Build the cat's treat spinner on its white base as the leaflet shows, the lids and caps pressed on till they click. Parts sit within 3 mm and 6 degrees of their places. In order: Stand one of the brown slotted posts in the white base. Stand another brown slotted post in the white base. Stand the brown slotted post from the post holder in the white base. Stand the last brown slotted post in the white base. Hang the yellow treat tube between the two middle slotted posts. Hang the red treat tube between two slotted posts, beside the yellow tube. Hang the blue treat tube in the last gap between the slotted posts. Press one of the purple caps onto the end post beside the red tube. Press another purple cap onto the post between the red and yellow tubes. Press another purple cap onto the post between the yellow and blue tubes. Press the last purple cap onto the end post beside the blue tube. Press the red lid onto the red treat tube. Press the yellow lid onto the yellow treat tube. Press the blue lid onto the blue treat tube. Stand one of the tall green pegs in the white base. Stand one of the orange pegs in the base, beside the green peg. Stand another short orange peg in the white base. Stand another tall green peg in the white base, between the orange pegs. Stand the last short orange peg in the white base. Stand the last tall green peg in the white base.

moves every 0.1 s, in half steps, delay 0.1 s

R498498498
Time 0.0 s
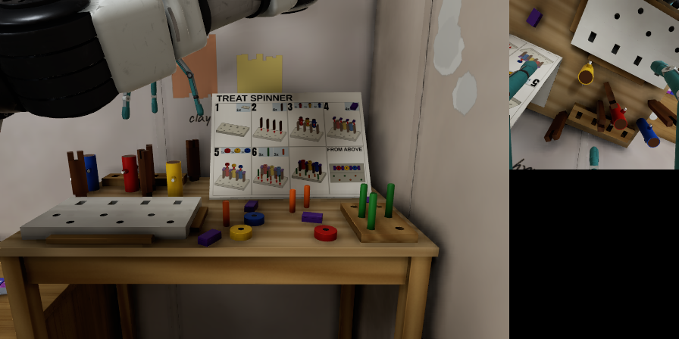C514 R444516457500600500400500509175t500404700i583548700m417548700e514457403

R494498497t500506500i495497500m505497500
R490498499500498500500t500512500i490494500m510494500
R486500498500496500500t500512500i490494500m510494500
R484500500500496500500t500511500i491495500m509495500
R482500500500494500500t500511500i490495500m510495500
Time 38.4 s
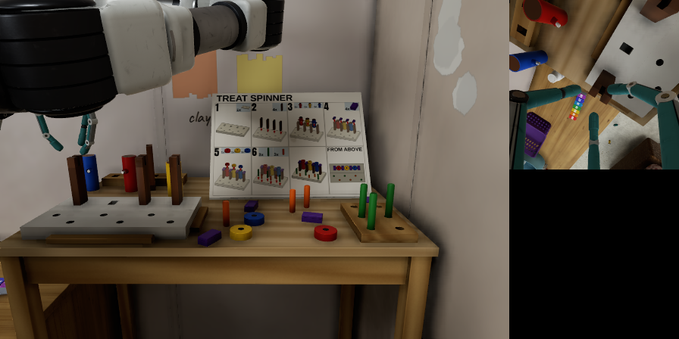C514 R400533436482597516498516401044t500472699i525514699m475514699e501471420

R528492550497492494500t500501500i498499500m502500500
R536490565495488491500t500506499i492495498m508496498
R546488583494486487500t500498501i502501501m498502501
R552488598494482487500e500500500
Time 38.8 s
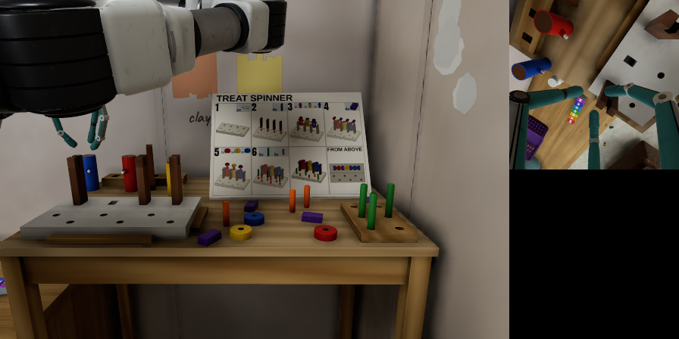C514 R406532446485598512505513401031t500477699i519511698m481511698e502473419

R557488606494482485500
R558488609494480487500
R557492604492482487500i501501500
R554498598492482487500
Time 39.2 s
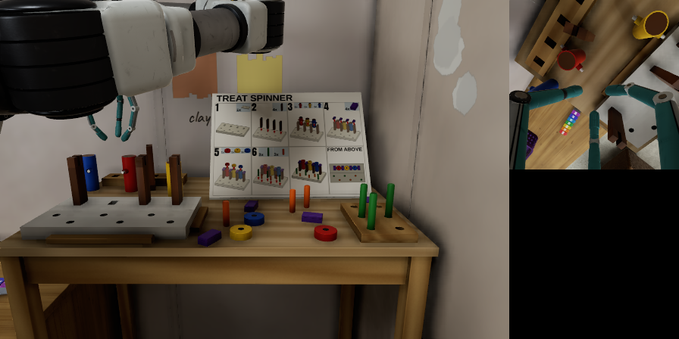C514 R417530464492600506517507402039t500474700i522513699m478513699e500472421

R547504585494484487500
R539510570495486489500
R526516548
R512522528501494496500
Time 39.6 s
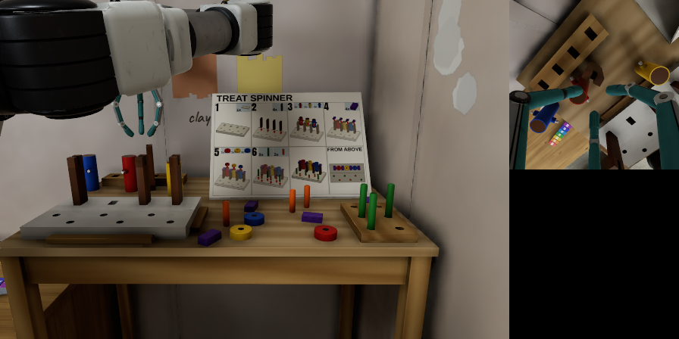C514 R426532479498600500527500404039t500474700i523513699m478513699e495473424

R504516513
R500508502500498498500
hold
hold
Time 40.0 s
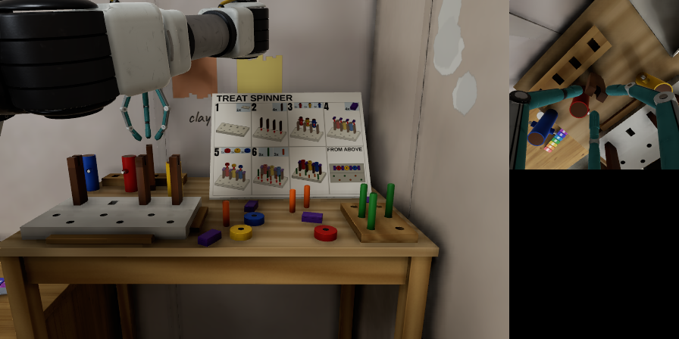C514 R427535482500600500529500404039t500474700i523513699m478513699e494474424

hold
R498522498
R498544498
R498562498
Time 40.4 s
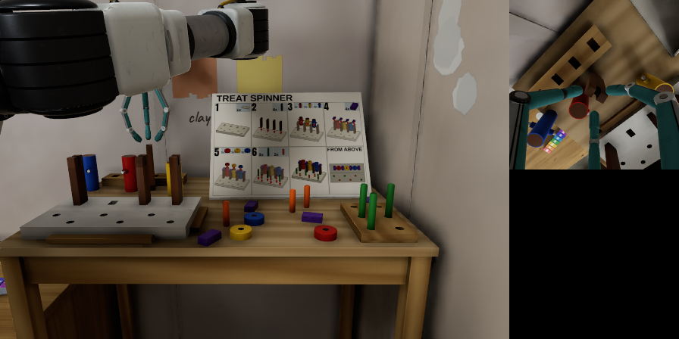C514 R427538482500600500528500404039t500474700i523513699m478513699e495476425

R498558498
R498546498
R498530498
R498516498
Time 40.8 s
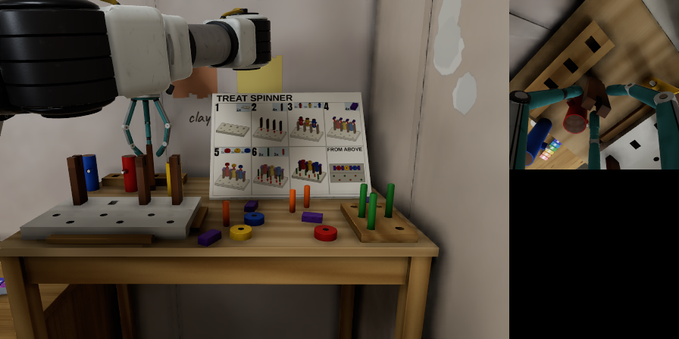C514 R427547482500600500528500404039t500474700i523513699m478513699e495480425

hold
hold
hold
Rt500508500i489493501m511493501
hold
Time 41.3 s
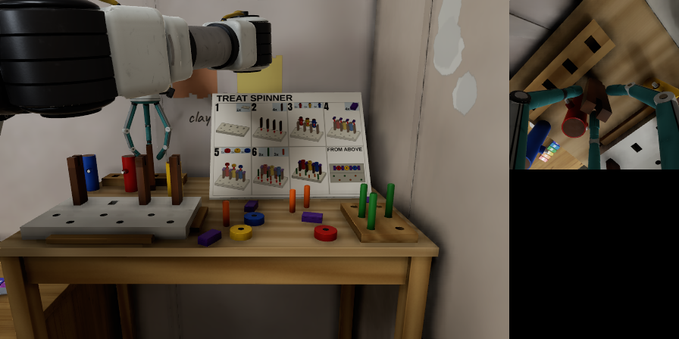C514 R427548482500600500528500404039t500474700i523513699m478513699e496481425

Ri488493500m511493500
hold
Rt500502499i493497498m507497498
Rt500503499i490496497m510496498
Rt500504499i488495496m513495497
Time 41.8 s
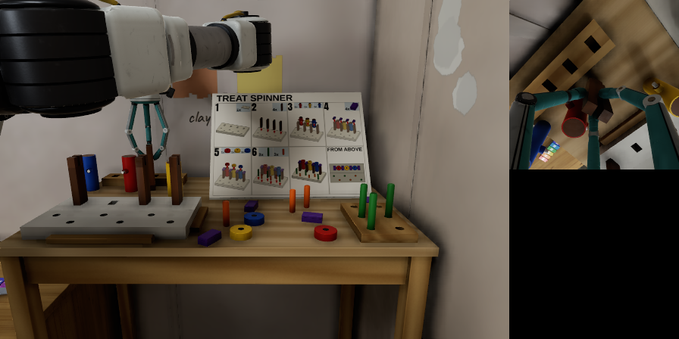C514 R427548482500600500528500404019t500481700i513506701m488506700e496481425

Rt500505499i485494495m515495496
Rt500506499i483494493m517494494
Rt500507499i481494493m518495493
hold
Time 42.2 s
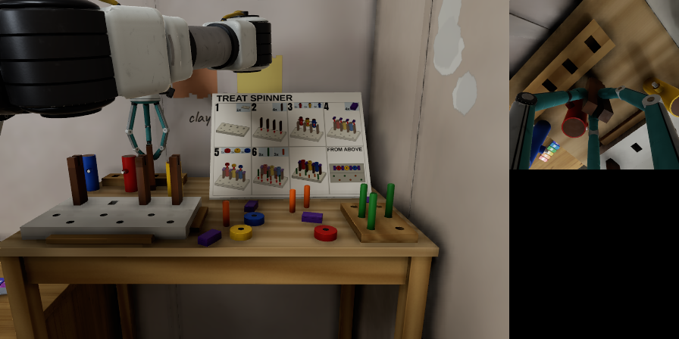C514 R427548482500600500528500404017t500482700i512506700m488506701e496481425

hold
hold
R498490498
R498482498
R497472496
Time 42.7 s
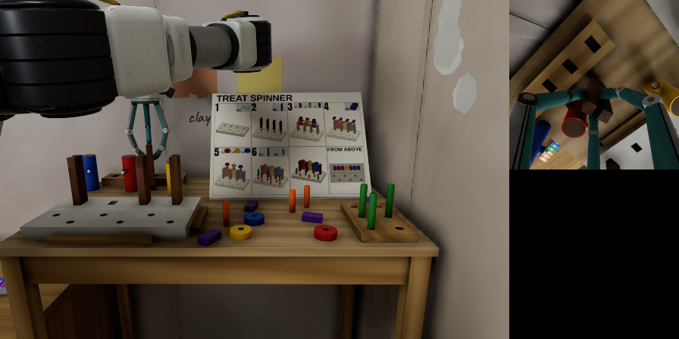C514 R427548482500600500528500404017t500482700i512506700m488506701e496481425

R495468489500504502500
R495466477500506502500
R497466463497508504500
R495468449497510506500
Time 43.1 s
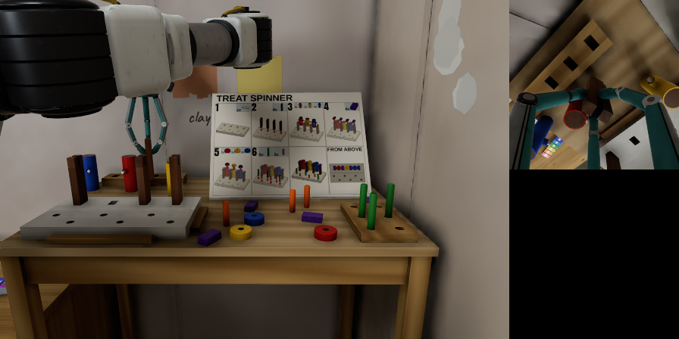C514 R427543479499600500526500403017t500482700i512506700m488506701e497478424

R494472439495512507500
R493474429495514507500e536490474
R492476420495516507500e540494471
R490476410495516509500e542498469
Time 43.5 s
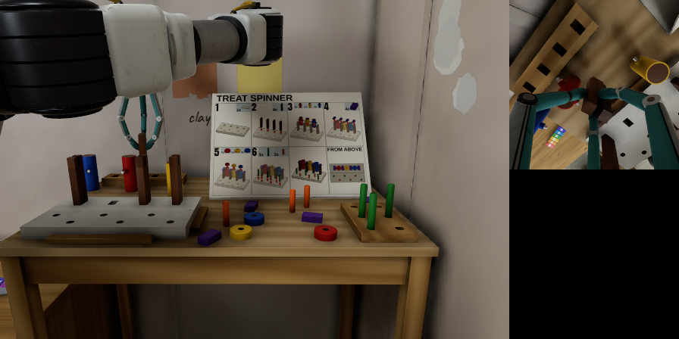C514 R426539470495600498520499402017t500482700i512506700m488506701e502478421

R490482404493518509500e545504468
R491486400491518509500
R489490400491518509500
R490498408491516509500
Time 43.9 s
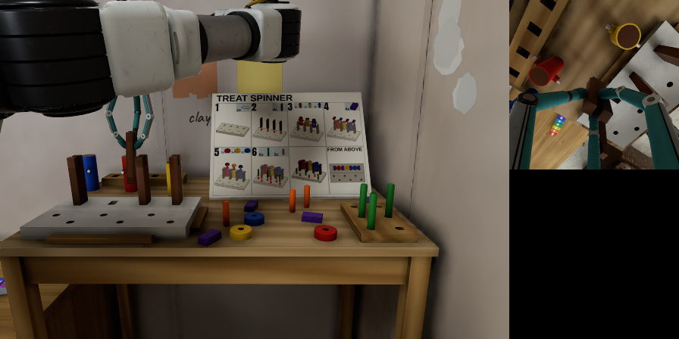C514 R424535451488599495508496400017t500482700i512506700m488506701e511477413

R492508422493514507500
R495518449493510505500
R494522469496506503500
R496516485
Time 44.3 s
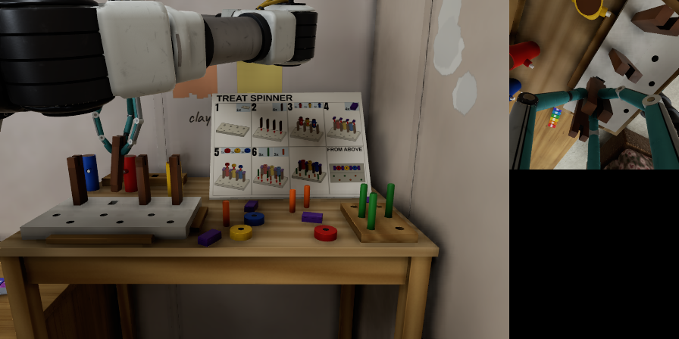C514 R423537439484598493500493400017t500482700i512506700m488506701e515480410

R497508494498502502500
hold
hold
hold
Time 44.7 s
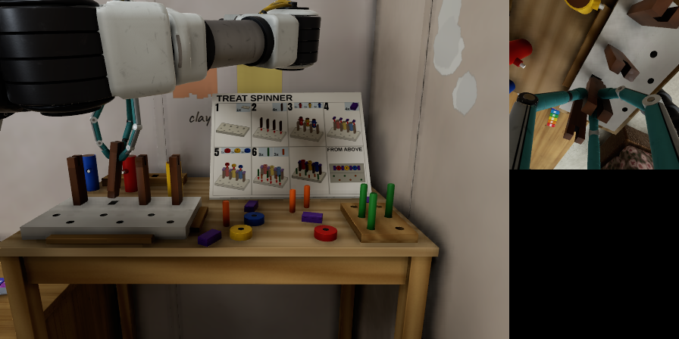C514 R423539438483598492499491400017t500482700i512506700m488506701e516481410

R496500497
R496504497
R497508496500502502500
R497510496
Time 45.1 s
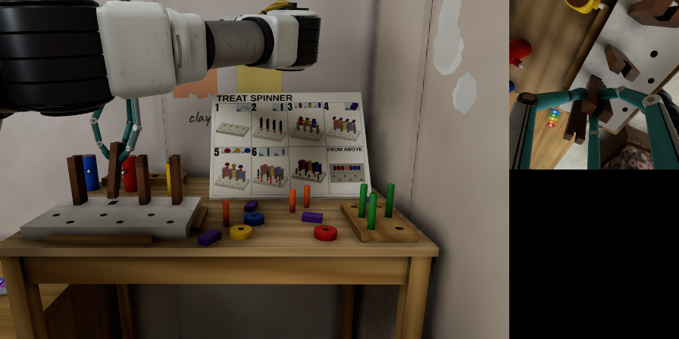C514 R423539438483598492499491400017t500482700i512506700m488506701e516481410

R497512496
R496510497
R498510500
R501504504
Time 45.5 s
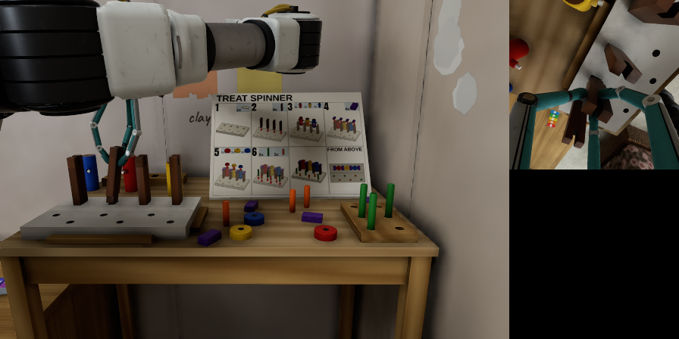C514 R422542437482598492498491400017t500482700i512506700m488506701e516482409

R504500503502500500500
R503498496508502501500
R500498488512502502500
R498498482516502500500
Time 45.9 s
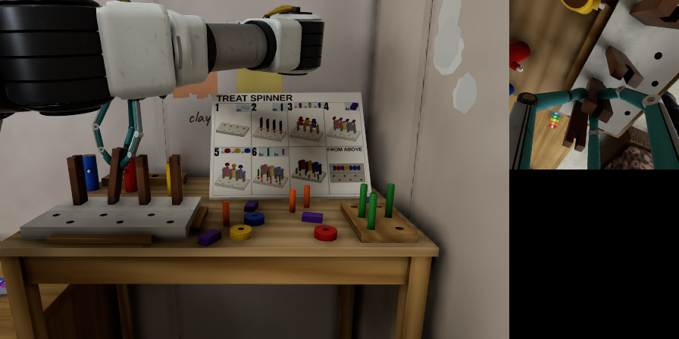C514 R423542437481598495497495400017t500482700i512506700m488506700e518483408

R494498485513500496500
R487496490507500491500
R482496496502500486500
R480498497500500484500
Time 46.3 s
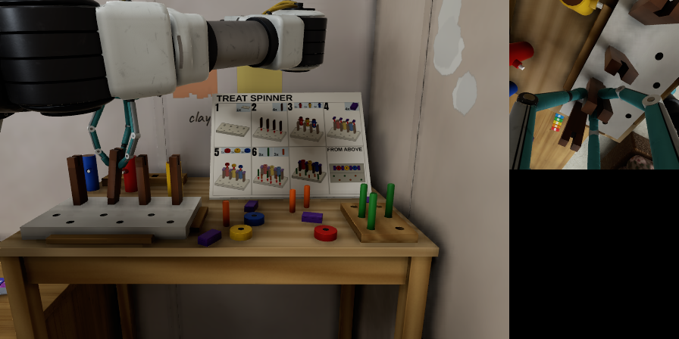C514 R422542436485599501497500400017t500482700i512506700m488506700e516480409

R480498497498500484500
R480500497500500484500
R482500498500500486500
R482502498500500486500
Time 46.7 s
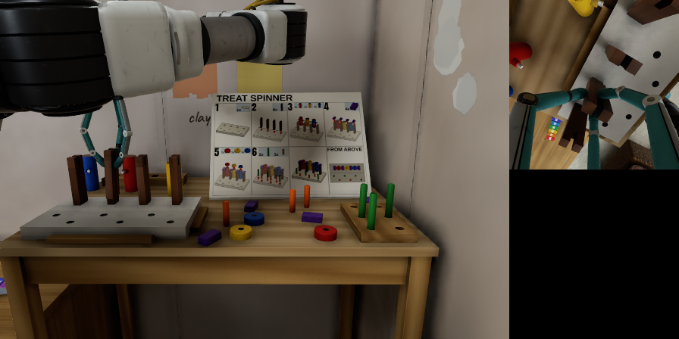C514 R420543436495600500497500400017t500482700i512506700m488506700e509477415

R488506498
R492508497
R496510497
R497512496
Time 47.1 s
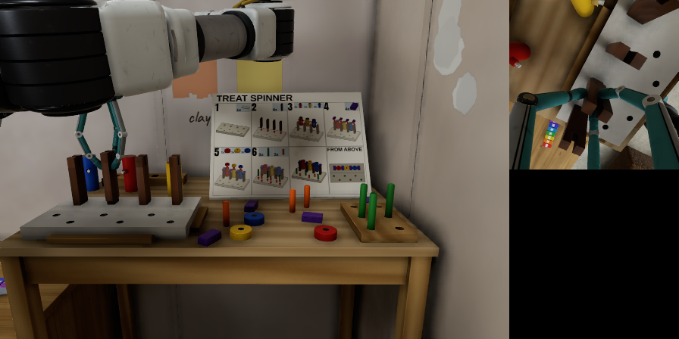C514 R418544436499600500497500400017t500482700i512506700m488506700e506477417

R496512497
R496512497e506504497
R498510498e509502495
hold
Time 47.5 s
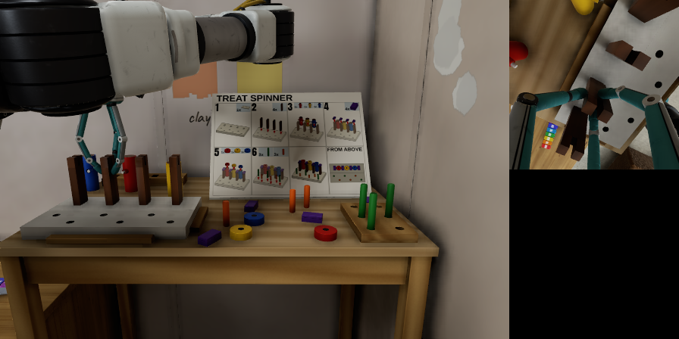C514 R418547436499600500497500400017t500482700i512506700m489506700e506477418

hold
R498500498t500500499i498500499m502500499
R498498498i499500500m501500500
R496496497t500500501i500500501m501500500
R496494497t500499501i500501500m500501500
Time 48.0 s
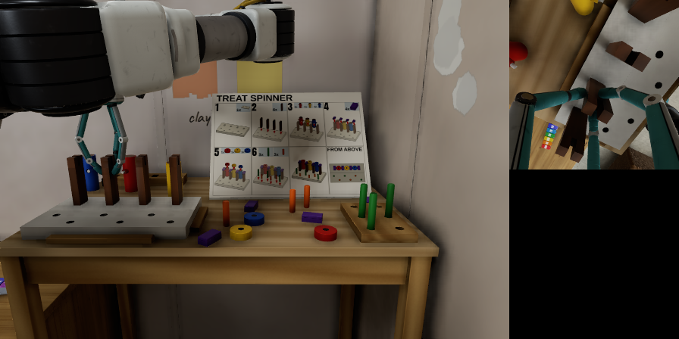C514 R418547436499600500497500400020t500481700i513506701m487507701e506477417

R496490497t500498500i501501499m499501499
R498488500t500498499i501501499
R498478500t500496500i504502500m496502500
R498466498t500492500i509506500m491506500
